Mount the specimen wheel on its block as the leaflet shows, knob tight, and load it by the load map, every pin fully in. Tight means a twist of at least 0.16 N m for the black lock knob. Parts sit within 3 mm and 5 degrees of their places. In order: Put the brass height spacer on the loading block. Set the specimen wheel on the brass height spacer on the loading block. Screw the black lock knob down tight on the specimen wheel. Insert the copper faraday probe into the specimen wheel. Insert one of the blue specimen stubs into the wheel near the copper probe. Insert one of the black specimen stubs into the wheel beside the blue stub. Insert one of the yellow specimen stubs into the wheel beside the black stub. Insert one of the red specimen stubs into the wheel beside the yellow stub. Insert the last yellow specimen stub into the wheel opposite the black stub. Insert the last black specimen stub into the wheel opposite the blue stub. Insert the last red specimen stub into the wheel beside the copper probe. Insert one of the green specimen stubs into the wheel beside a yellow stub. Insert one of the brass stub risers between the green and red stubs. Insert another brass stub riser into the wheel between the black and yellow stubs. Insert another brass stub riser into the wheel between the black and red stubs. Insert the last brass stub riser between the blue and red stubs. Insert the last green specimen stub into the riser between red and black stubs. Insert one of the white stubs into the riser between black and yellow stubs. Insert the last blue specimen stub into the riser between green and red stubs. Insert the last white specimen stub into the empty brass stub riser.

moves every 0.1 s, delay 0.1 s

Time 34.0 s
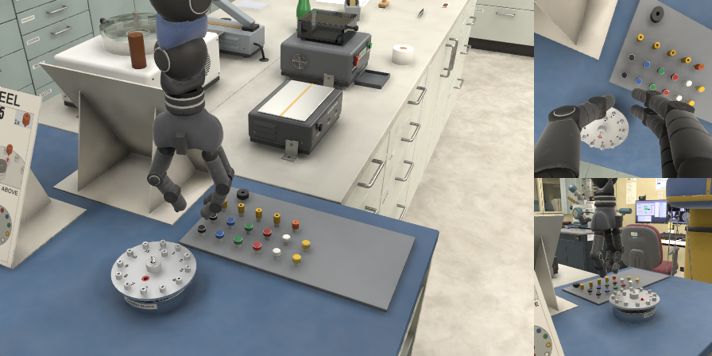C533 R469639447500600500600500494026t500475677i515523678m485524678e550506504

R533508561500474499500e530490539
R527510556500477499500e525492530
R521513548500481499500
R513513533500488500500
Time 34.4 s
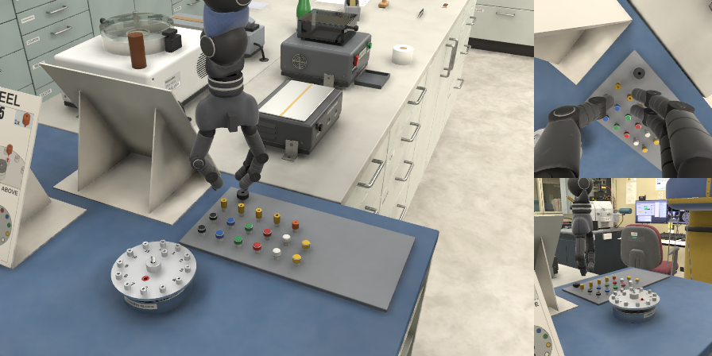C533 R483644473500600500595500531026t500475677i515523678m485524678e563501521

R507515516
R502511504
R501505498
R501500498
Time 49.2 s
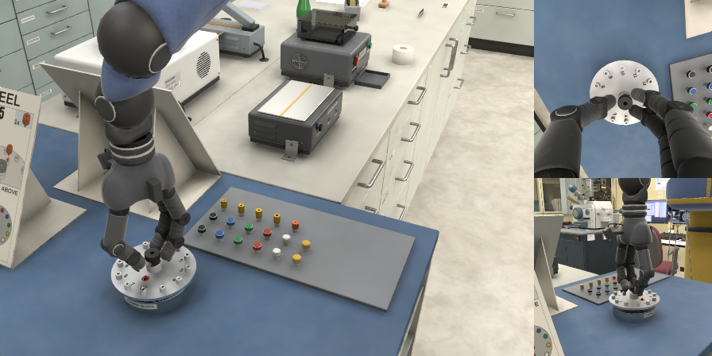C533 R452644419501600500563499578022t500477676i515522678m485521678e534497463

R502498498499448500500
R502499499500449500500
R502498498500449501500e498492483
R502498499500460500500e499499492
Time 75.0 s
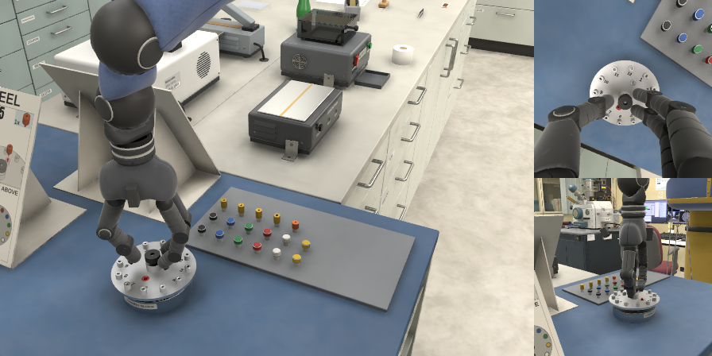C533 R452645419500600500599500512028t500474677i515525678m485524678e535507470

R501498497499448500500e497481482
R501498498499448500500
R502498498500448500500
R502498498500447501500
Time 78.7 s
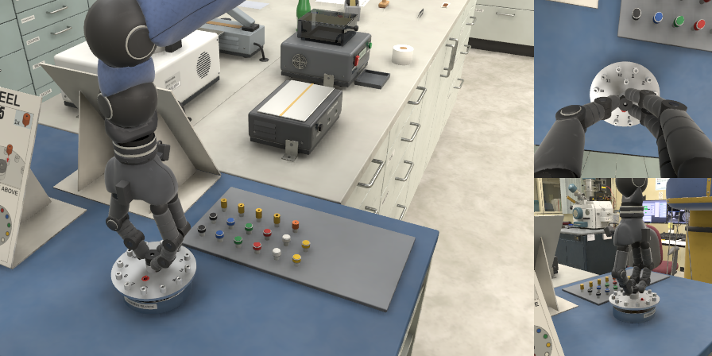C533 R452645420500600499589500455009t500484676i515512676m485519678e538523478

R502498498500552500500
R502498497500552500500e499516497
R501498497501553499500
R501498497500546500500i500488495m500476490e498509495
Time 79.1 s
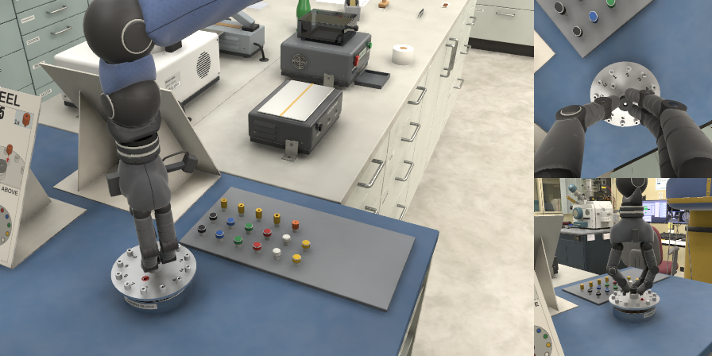C533 R453645421500600500534500406009t500484676i515512676m485519678e540530480

R500498497500536500500e498496495
R500498497500530500500i500491496e496488494
R499498497500528500500e495485492
R499497497500528500500e495485492
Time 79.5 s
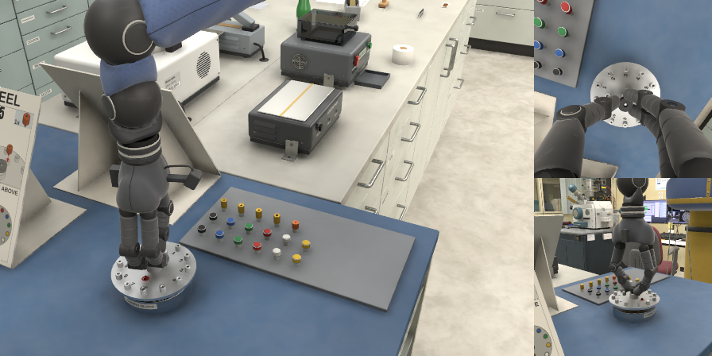C533 R454645420500600500478500402008t500484676i515509676m485520678e539529479

R499498498500528500500i500493497m500475489e497484493
R498498498500521501500e497489494
R497497499501511501500i500496498m500473489
hold
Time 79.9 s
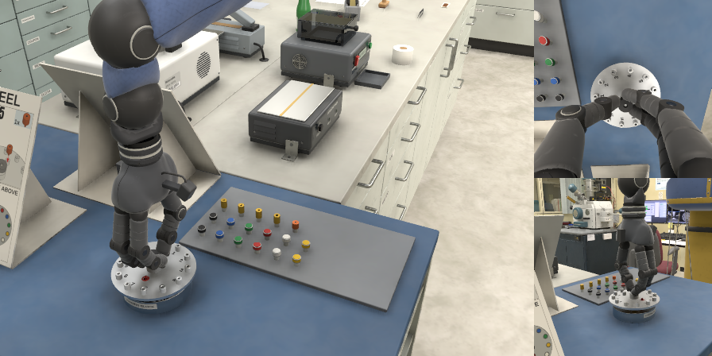C533 R455645420500600500446500416007t500484676i515506675m485520678e538523478

R497498500500501500500t500524488i500498499m500473488
hold
hold
R497497500500510500500
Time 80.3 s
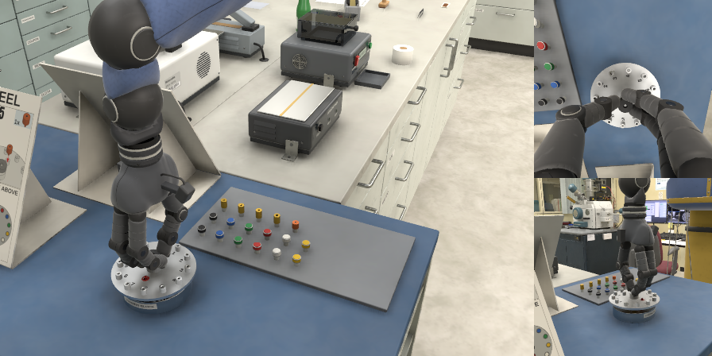C533 R455645420500600500443500418007t500484676i515506675m485520678e538523478

R497497499500520500500e498501495
R498498500500524501500i500499500e497496496
R498497500501523501500
R498497500501515500500i500502501m500471488
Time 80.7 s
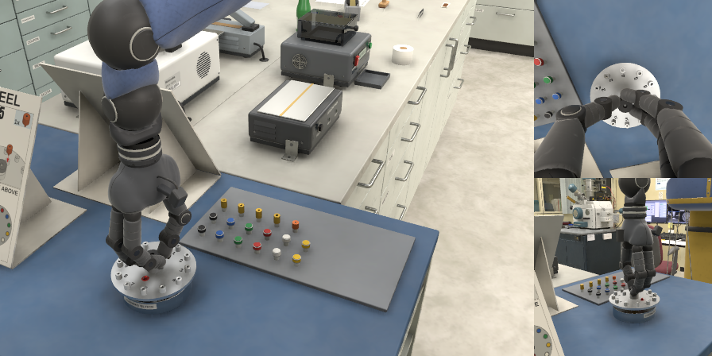C533 R455645419500600500427500432006t500485676i515505674m485521679e538522478

R498497500500506500500
hold
hold
hold
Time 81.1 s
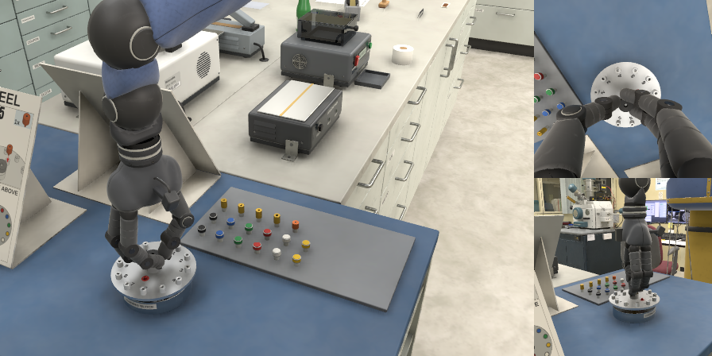C533 R454645419500600500419500442005t500485676i515504675m485521679e538523478

Rt500512495i500502501m500484495
Rt500499500i500500499m500499500
Rt500499500i500502500m500501500
Rt500498499i500504500m500502499
Rt500498500i500506501m500503500
Rt500493500i500517502m500507499
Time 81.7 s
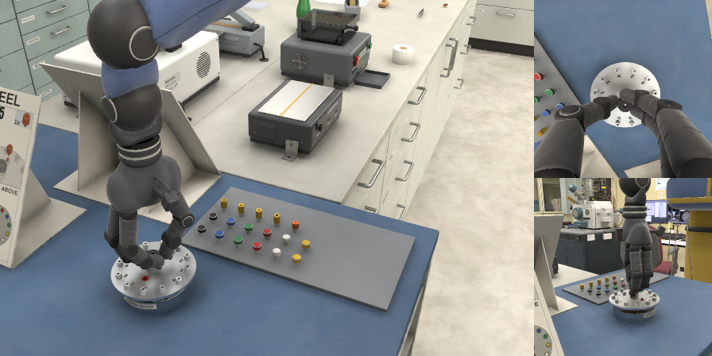C533 R454645419500600500418500442009t500482676i515504674m485523679e538523478

Rt500491501i500522504
Rt500494500i500524504m500502499
Ri500517503m500497500
Ri500503501
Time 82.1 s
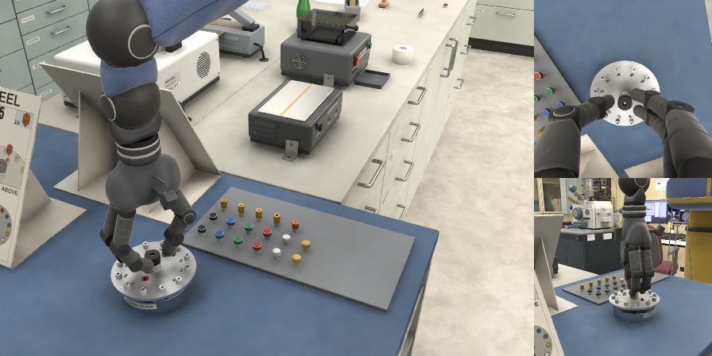C533 R454645420500600500418500442030t500474676i515524677m485529678e538523478

R501499499500489500500i500496500
R501498499500469500500
R500498500500453500500e497483491
R499497500500446501500
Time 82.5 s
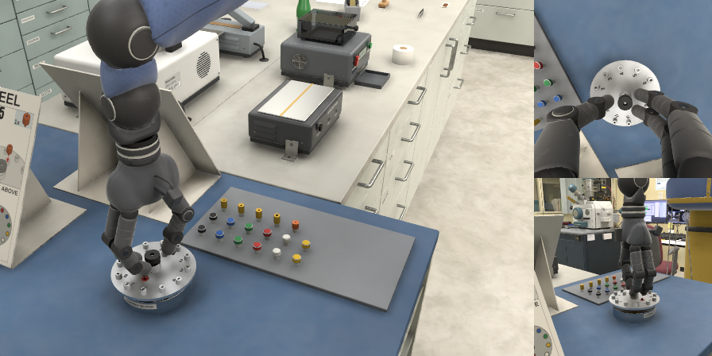C533 R454645420500600500431500428030t500474676i515526678m485526678e538521477

R499498500500446501500
R499498499500446500500e495480485
R500498499500456500500
R500497499500476500500
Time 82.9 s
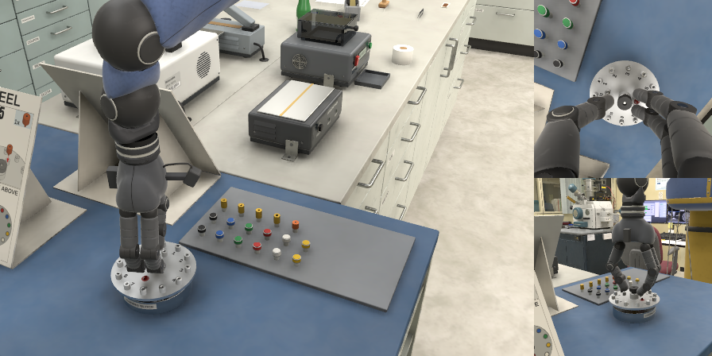C533 R453645420500600500503500400029t500474676i515525678m485525678e536511474

hold
hold
Rt500502500i500497500m500497500
Rt500504500i500495500m500495500
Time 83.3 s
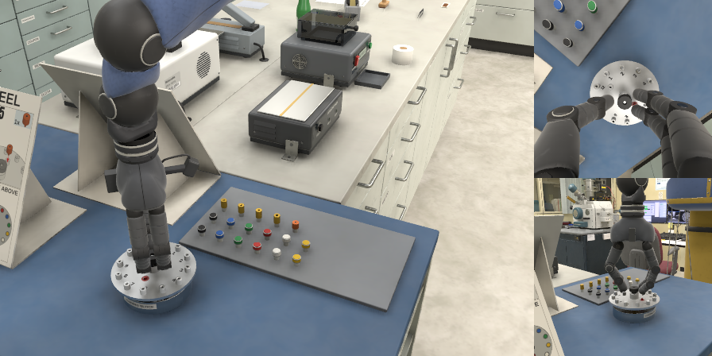C533 R453645420500600500524500403029t500474676i515525678m485525678e536508473

Rm500495500
Rt500504501i500495500m500495500
Rt500504501i500495500m500495500
Rt500504500i500495500m500495500
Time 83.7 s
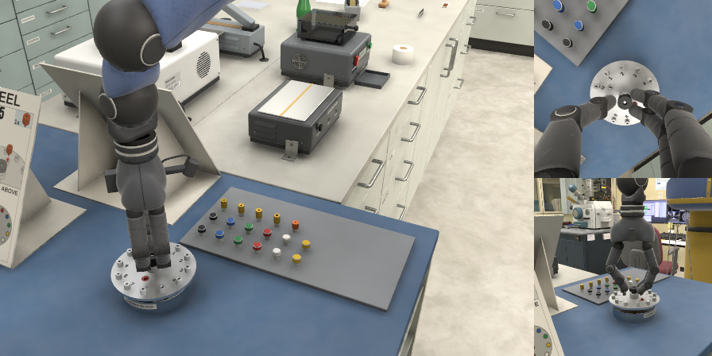C533 R453645420500600500524500403020t500478676i515520678m485520678e536509473

Rt500506500i500495500m500499500
Rt500504499i500498500m500497499
Rt500513495i500491497m500489496
Rt500521489i500485493m500481492
R501499499500501500500t500518491i500487494m500484493
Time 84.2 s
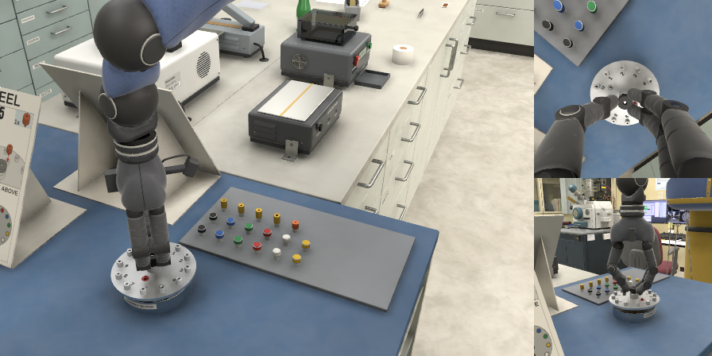C533 R453645420500600500524500403013t500482677i515515678m485518678e536509473

R501499499500510500500t500519491i500487494m500483493
R502498498501521500500t500521490i500486494m500481492
R502498498501526500500t500524488i500484493m500479491
R501498498500527500500i500486494m500478491
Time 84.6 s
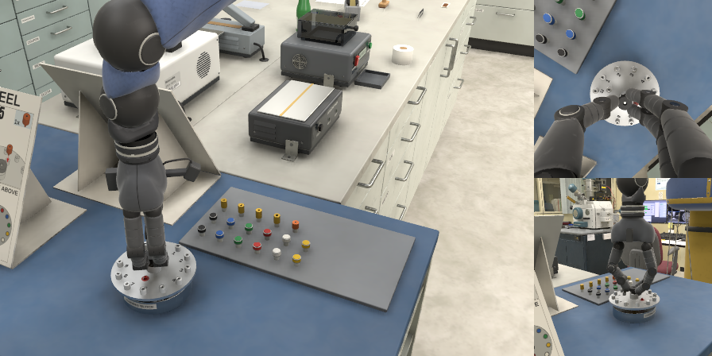C533 R453645420500600500500500400010t500483676i515512676m485519678e536512474

R500498499500528500500
R500498499500527500500t500523489i500490495m500477490e500512500
R499497499501518500500
hold
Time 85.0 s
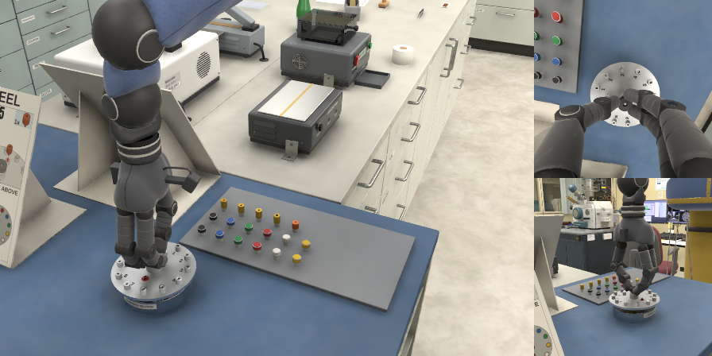C533 R454645420500600500467500406008t500484675i515510676m485519678e537516476

hold
R498497499500501501500
hold
hold
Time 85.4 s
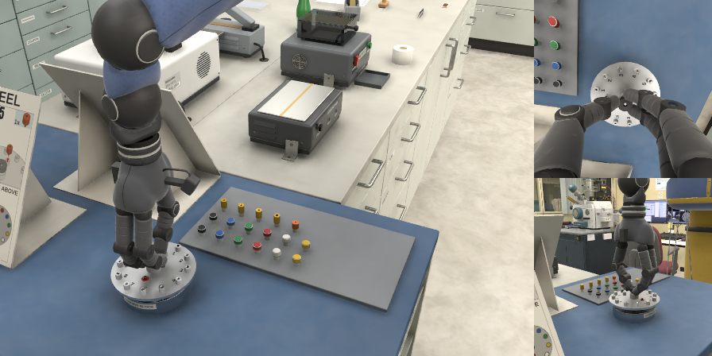C533 R454645420500600500466500406008t500484675i515510676m485519678e537516476

R498497499500501500500t500513495i500495498m500486495
Rt500501500i500499500m500498500
Rt500499500i500501500m500501500
Rt500498500i500503500m500502500
Rt500498499i500504499m500503499
Rt500498499
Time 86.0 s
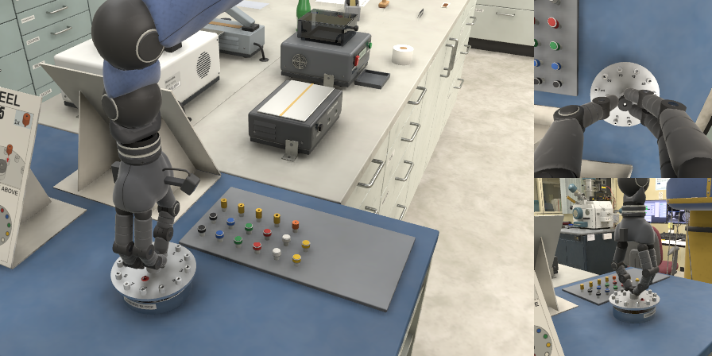C533 R454645420500600500465500406013t500481676i515511676m485521679e537516476

Rm500501500
hold
Rt500501500m500499500
Ri500499500
R501499499
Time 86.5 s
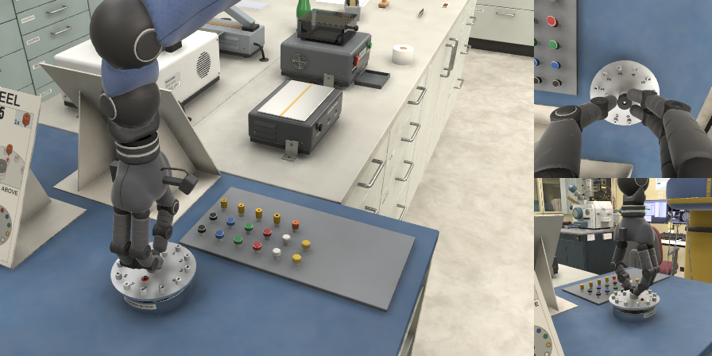C533 R453645420500600500465500406017t500480675i515516676m485522678e537516476

Ri500498500
hold
R501497499
R501492499
R503486501500499500500
R509480505500496500500i500497499
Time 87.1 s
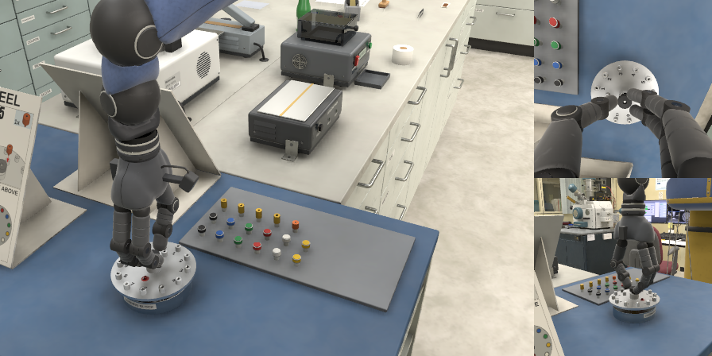C533 R454643420500600500465500406017t500480675i515515676m485522678e537515476

R522481512499491500500t500499500i500503500
R538488522498484500500t500498501i500506501e518485544
R551497530498478500500t500497501i500507502e524484552
R557501535497473500500
